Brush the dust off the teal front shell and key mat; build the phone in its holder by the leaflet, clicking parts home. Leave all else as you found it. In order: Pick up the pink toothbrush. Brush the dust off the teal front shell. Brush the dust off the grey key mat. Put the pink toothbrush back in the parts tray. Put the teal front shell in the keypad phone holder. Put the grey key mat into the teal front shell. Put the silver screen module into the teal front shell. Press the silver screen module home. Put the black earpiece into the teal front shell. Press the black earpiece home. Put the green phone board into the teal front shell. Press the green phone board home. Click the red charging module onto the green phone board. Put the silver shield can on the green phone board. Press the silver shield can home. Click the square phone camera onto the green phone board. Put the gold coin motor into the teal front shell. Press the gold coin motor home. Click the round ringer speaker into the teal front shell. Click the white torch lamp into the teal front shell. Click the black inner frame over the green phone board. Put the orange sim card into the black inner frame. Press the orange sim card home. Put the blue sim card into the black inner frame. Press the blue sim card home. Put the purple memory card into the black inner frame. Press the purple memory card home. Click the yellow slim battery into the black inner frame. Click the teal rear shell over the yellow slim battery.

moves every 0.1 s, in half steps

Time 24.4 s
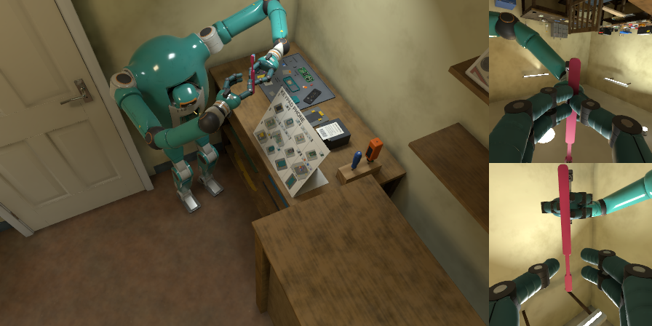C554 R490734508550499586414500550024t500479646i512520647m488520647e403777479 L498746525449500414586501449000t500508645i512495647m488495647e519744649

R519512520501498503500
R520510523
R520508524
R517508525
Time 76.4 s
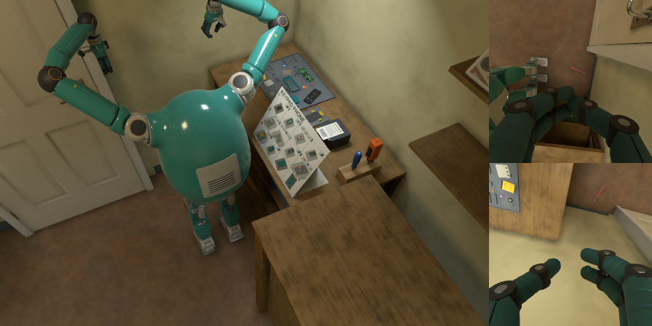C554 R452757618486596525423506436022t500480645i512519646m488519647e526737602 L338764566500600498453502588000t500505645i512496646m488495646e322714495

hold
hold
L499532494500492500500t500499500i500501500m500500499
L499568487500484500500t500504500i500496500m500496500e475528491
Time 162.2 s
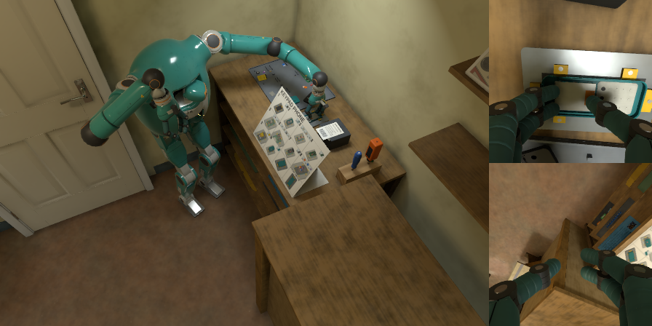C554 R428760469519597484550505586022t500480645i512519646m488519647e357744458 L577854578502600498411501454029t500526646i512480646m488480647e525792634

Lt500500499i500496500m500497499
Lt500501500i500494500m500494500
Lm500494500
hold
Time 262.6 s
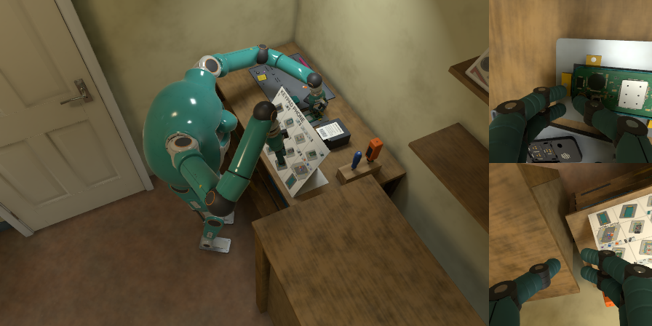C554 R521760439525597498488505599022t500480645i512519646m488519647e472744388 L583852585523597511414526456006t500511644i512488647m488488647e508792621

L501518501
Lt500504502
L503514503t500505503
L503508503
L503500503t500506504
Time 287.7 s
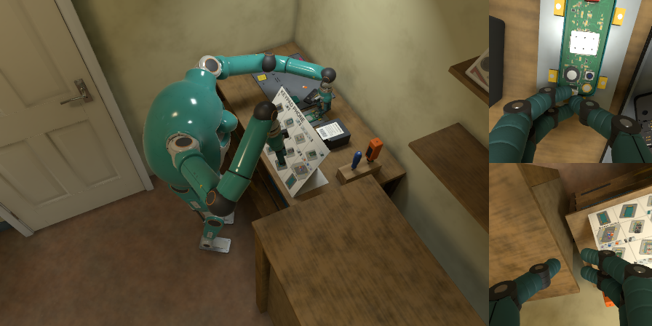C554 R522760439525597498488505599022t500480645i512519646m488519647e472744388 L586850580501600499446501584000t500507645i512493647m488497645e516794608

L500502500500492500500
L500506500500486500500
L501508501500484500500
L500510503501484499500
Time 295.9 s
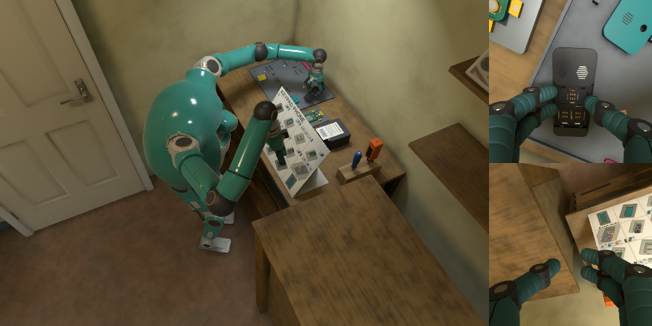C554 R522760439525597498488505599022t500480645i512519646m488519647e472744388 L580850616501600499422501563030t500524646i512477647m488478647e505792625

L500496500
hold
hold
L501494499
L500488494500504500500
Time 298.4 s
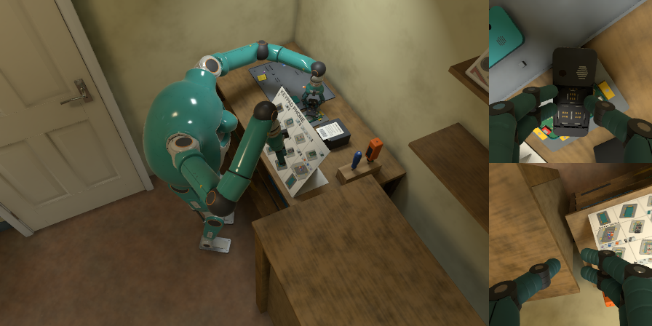C554 R522760439525597498488505599022t500480645i512519646m488519647e472744388 L574845586501600500596499471030t500524646i512477647m488478647e508788623

L494504472499580499500
L494504472500580500500
L494506472500578500500
L494508472499570501500
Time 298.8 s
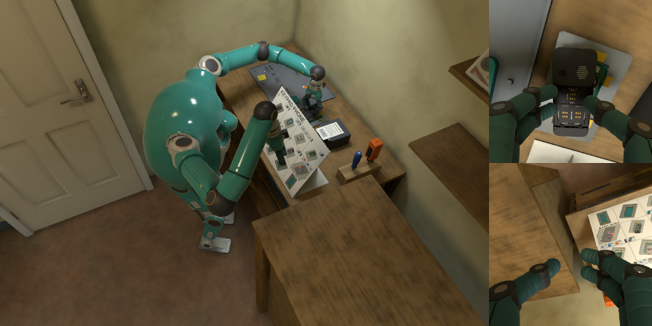C554 R522760439525597498488505599022t500480645i512519646m488519647e472744388 L573846580501600499562499422030t500524646i512477647m488478647e509788621

L494512477499542501500
L497512486500514500500
L499512493
L500510497
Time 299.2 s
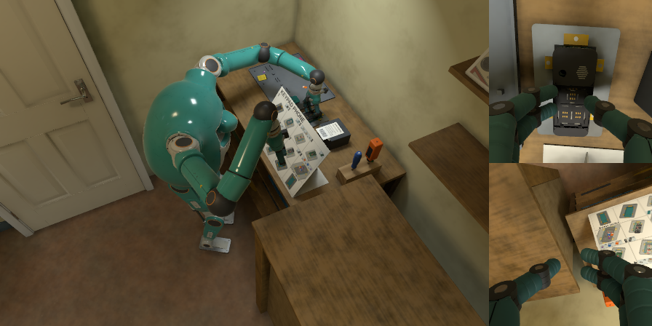C554 R522760439525597498488505599022t500480645i512519646m488519647e472744388 L572848576501600499546499411030t500524646i512477647m488478647e510789619

hold
L500502500
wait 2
L499502499
L499506499500502500500
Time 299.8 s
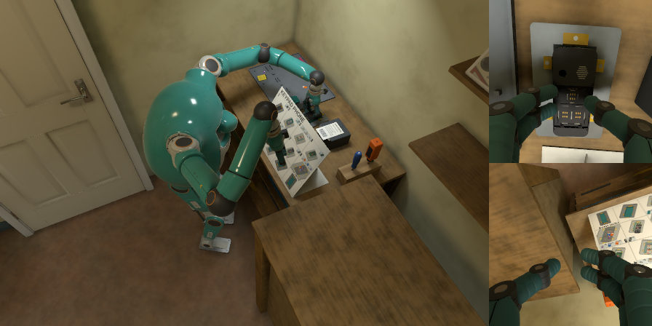C554 R522760439525597498488505599022t500480645i512519646m488519647e472744388 L572849576501600499547499412030t500524646i512477647m488478647e510789619

L500508500
L500508500
L500506500503500500500
L500506500
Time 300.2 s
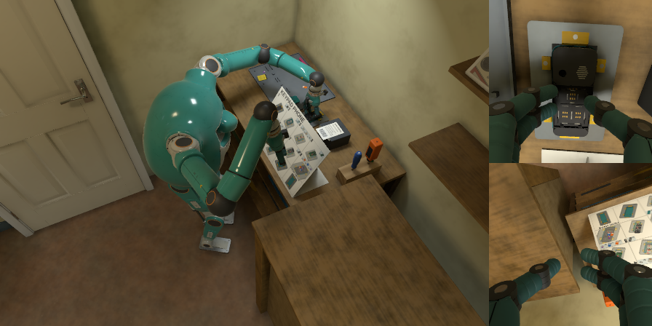C554 R522760439525597498488505599022t500480645i512519646m488519647e472744388 L572851576500600500546499411030t500524646i512477647m488478647e510790619

L500504500500500500500
L500504500
L500504500
L500504500
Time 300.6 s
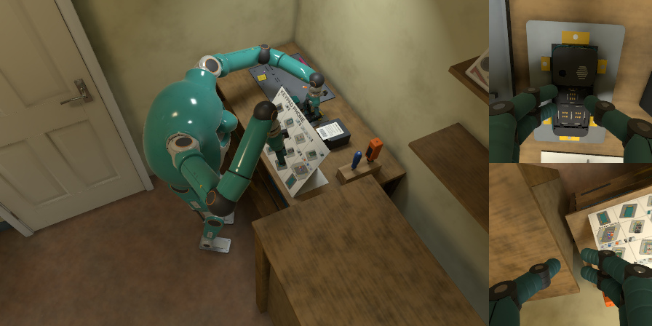C554 R522760439525597498488505599022t500480645i512519646m488519647e472744388 L572852576500600500546499411030t500524646i512477647m488477647e510790619

L500508500
L500512500
L499516501
L499520501
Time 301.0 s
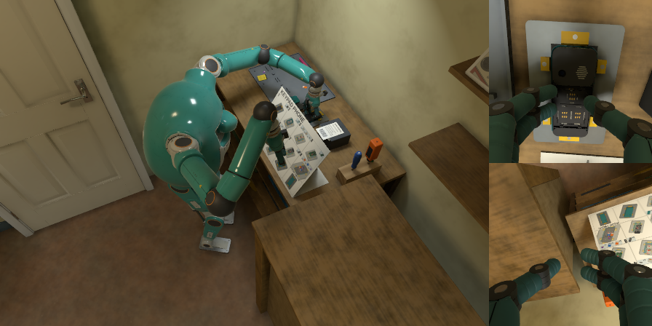C554 R521760439525597498488505599022t500480645i512519646m488519647e472744388 L572852576501600499546499411030t500524645i512477647m488477647e510790619

L499522501
L499524501
hold
L499520501
L499514501
L499508501
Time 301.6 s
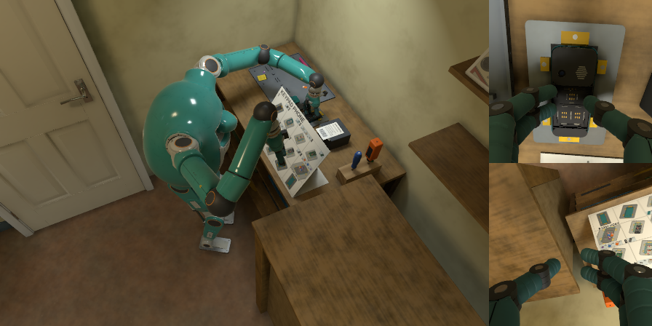C554 R521761439525597498488505599022t500480645i512519646m488519647e472744388 L572852576501600500546499411030t500523645i512477646m488477646e510791619

L499504501
L499500501m500505499
Lt500496499i500503499m500503499
Lt500499500i500500499m500500499
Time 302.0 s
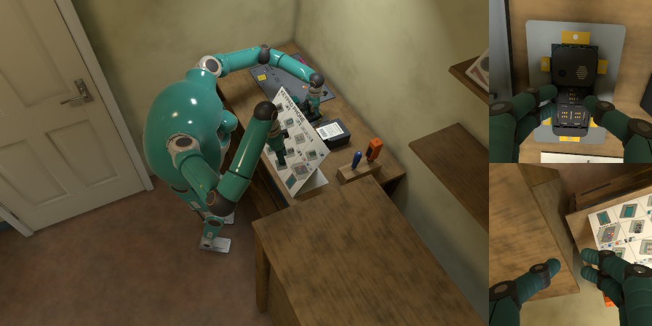C554 R522760439525597498488505599022t500480645i512519646m488519647e472744388 L572852576500600500546499411030t500524646i512477647m488477647e510790619

Lt500502500i500498500m500498500
L500500500
L500494500t500503500
L500486500
L501478499t500501500
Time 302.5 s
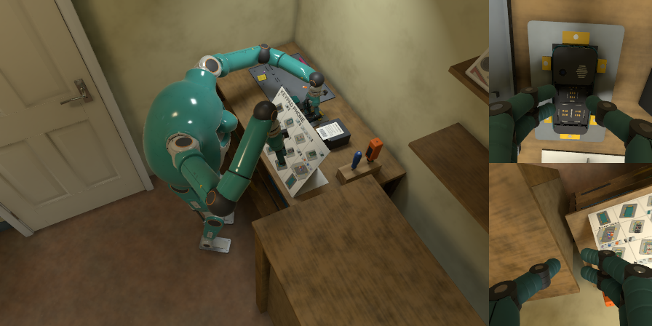C554 R522760439525597498488505599022t500480645i512519646m488519647e472744388 L572850576501600500546499411034t500526646i512475647m488475646e510790619

L501476496
L501482496
L500488497
hold
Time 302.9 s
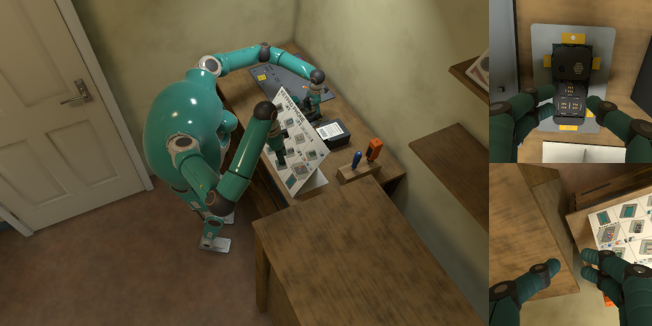C554 R522760439525597498488505599022t500480645i512519646m488519647e472744388 L572846575501600500546499411034t500527646i512475647m488475646e511788619

L500498500
hold
hold
L500488523500494500500t500491500i500508500m500508500
L499476549500484500500t500498500i500501500m500501500
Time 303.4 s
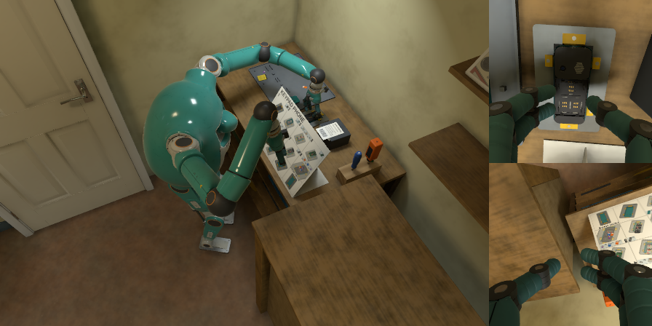C554 R522760439525597498488505599022t500480645i512519646m488519647e472744388 L572845577500600500547500412032t500525646i512476647m488476647e510787620

L499480586500466500500t500494498i500504499m500504499e470490538
L497494613500452500500t500495500i500505500m500505500
L496502626501444501500t500495500i500505500m500505500
L496504626501442501500
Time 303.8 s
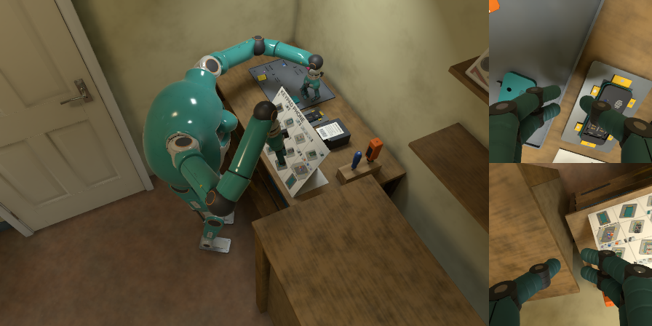C554 R522760439525597498488505599022t500480645i512519646m488519647e471744388 L571842599500600500573500432019t500518645i512482646m488482646e503784629

L496504626500444500500i500501500m500501500
L496506623501446499500t500496499i500503499m500503499
L496510609503452500500t500499500i500501500m500501500
L497516591501462501500t500496499i500503499m500503499
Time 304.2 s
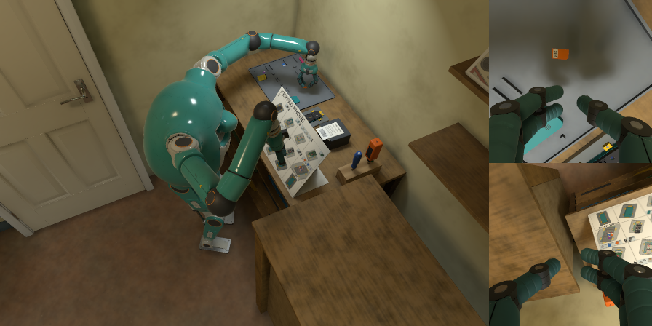C554 R522760439525597498488505599022t500480645i512519646m488519647e471744388 L570844625500600500594500466014t500515645i512484646m488484646e496782635

L499520558500478500500t500500501i500501501m500501501
L500524531t500498500i500501500m500501500
L499516513t500501501i500499501m500499501
L500506503t500501500i500500501m500500501
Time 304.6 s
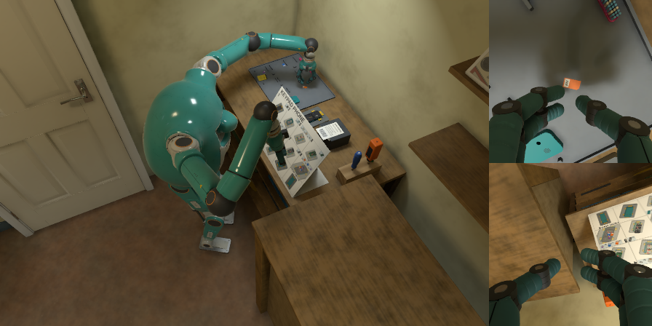C554 R522760439525597498488505599022t500480645i512519646m488519647e472744388 L570848634500600499597500476012t500514645i512485646m488485646e496784635

Li500500501m500500501
Li500501500m500501500
Lm500500499
L500506500i500500499
L501512499501500499500
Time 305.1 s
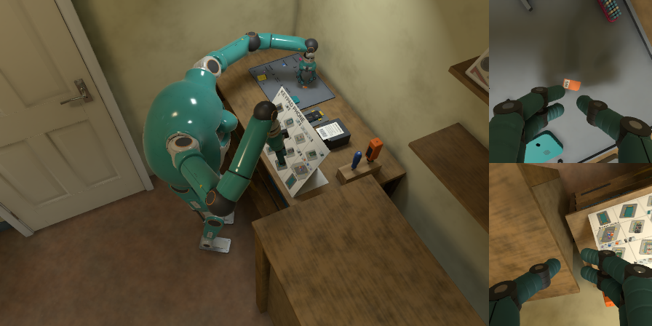C554 R522760439525597498488505599022t500480645i512519646m488519647e472744388 L570849634500600500597500476013t500516645i512486647m488485646e496784635

L500520497503498500500
L499526499
L500528500
L500526500
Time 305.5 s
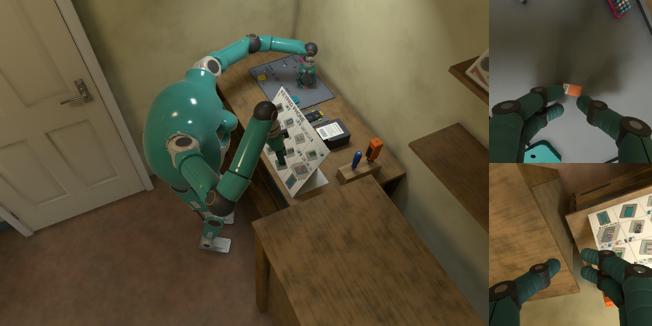C554 R522760439525597498488505599022t500480645i512519646m488519647e472744388 L571854634500600501597500477013t500516645i512485646m488485646e496786634

L500520500
L500514500
hold
hold
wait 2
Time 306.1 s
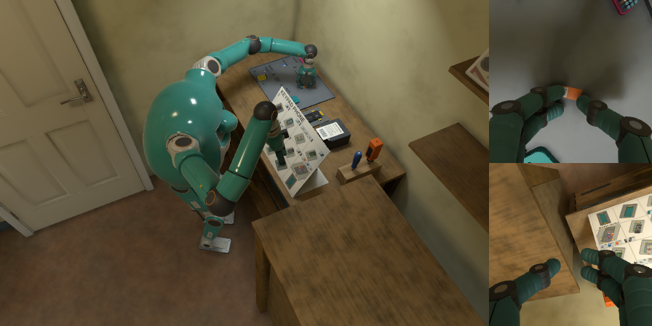C554 R522760439525597498488505599022t500480645i512519646m488519647e472744388 L571856634500600501597500477013t500515645i512485646m488485646e497788634

L497504500499500499500t500501501
L497506500497500497500
hold
hold
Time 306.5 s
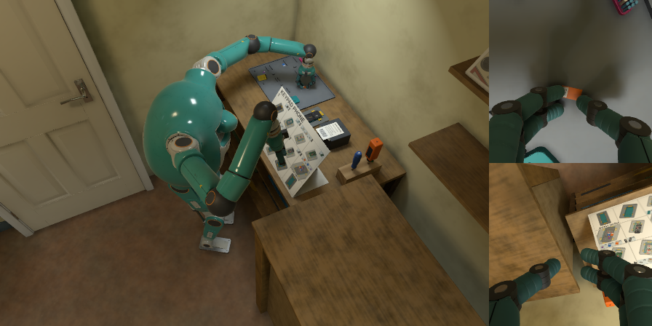C554 R522760439525597498488505599022t500480645i512519646m488519647e472744388 L571856634502600500597498477013t500515645i512485646m488485646e496788635

Lt500502501
Lt500496500i500504500m500504500
hold
Lt500495500i500504500
L497506500t500495500i500504500m500504500
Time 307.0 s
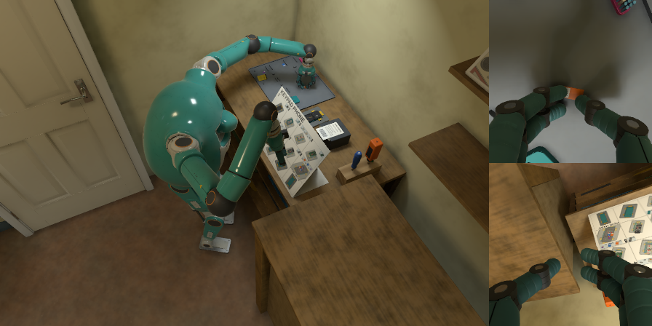C554 R522760439525597498488505599022t500480645i512519646m488519647e472744388 L571856634502600500597498477008t500513646i512488646m488488646e496788635

Lt500494499i500502500m500504500
Lt500499499i500499500m500504500
Lm500504500
Lm500504500
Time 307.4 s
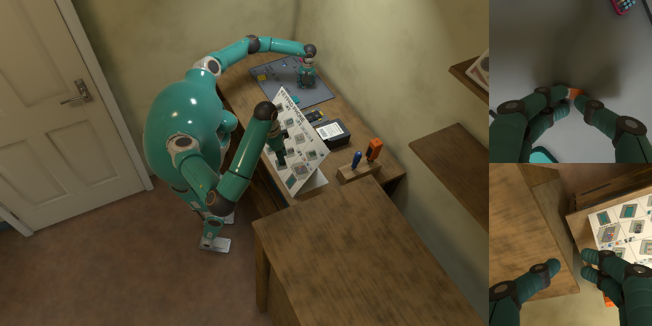C554 R522760439525597498488505599022t500480645i512519646m488519647e472744388 L571856634502600500597498477005t500513646i512489647m488492646e496788635

Lt500496499i500502500m500500499
Lt500495498i500503499m500500499
hold
Lt500495499
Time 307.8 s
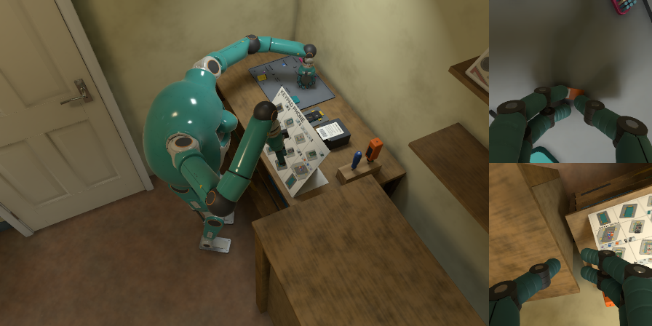C554 R522760439525597498488505599022t500480645i512519646m488519647e472744388 L571856634502600500597498477004t500512645i512489646m488494645e496788635

L497504500
L497498500
L497492500
L499484501
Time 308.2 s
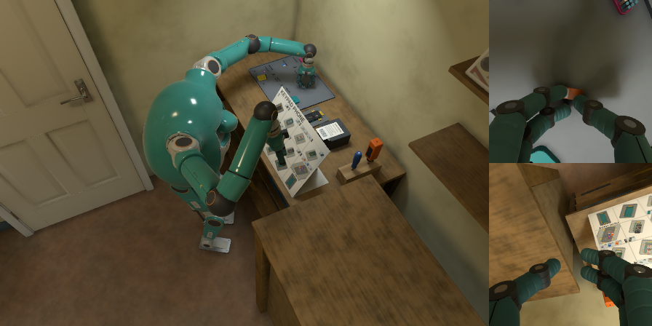C554 R522760439525597498488505599022t500480645i512519646m488519647e472744388 L570856634501600500597499477003t500511646i512488647m488494645e495787635

L500478500
L500478500
L500482500
L500486500
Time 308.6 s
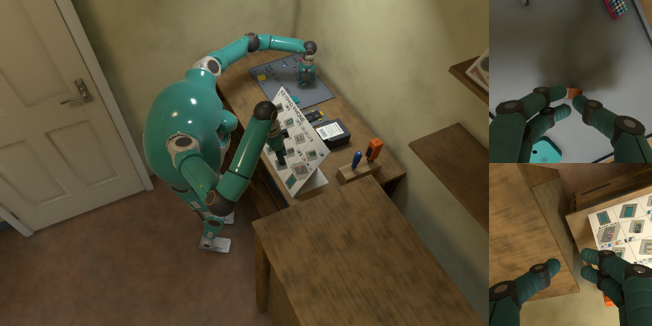C554 R522760439525597498488505599022t500480645i512519646m488519647e472744388 L570851634502600500597498477003t500511646i512488647m488494645e495785636

hold
L501498499
hold
hold
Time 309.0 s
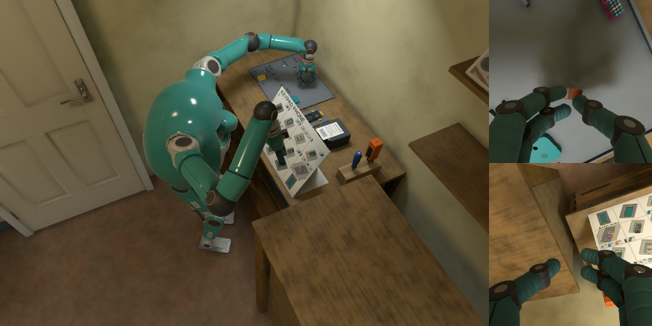C554 R522760439525597498488505599022t500480645i512519646m488519647e472744388 L571850634501600500597499477003t500511646i512488647m488494645e495785636

hold
L499484479500492500500
L496470451500484500500
L493474414500466500500
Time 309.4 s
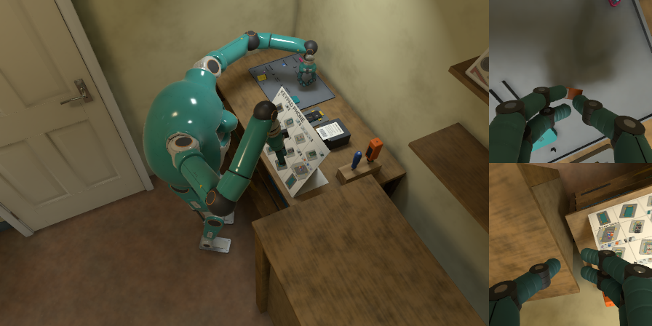C554 R522760439525597498488505599022t500480645i512519646m488519647e472744388 L570846626502600500599498486003t500511646i512488647m488494645e495783636

L492488384499450501500
L492494370499444501500
L492498370499444501500
L490500371500442500500
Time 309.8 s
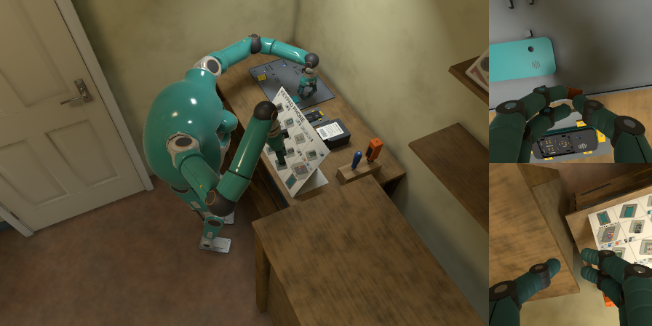C554 R522760439525597498488505599022t500480645i512519646m488519647e472744388 L568845599501600500596499527003t500511646i512488647m488494645e499785632

L489502373500442500500
L490506385499450501500
L494510407499462501500
L496518439500478500500
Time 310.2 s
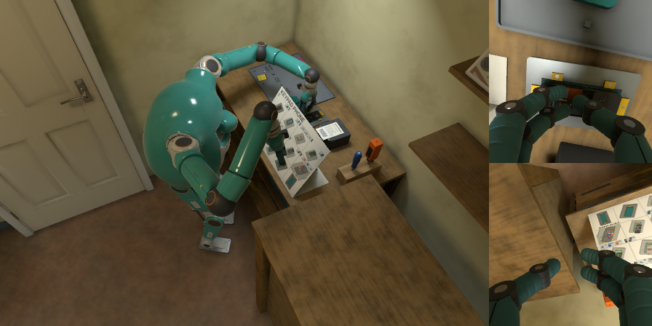C554 R522760439525597498488505599022t500480645i512519646m488519647e472744388 L566847576501600500582499557003t500511646i512488647m488494645e507790623

L497522466
L497516486
L500506497
L500502500
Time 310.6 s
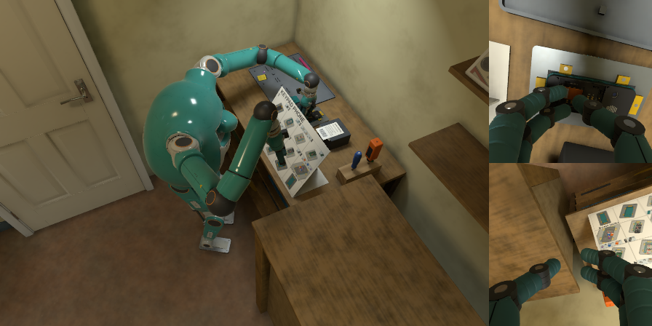C554 R522760439525597498488505599022t500480645i512519646m488519647e472744388 L566849573501600500582499558003t500511646i512488647m488494645e508792621

hold
hold
L501502501
L501504501499502501500
L500506500
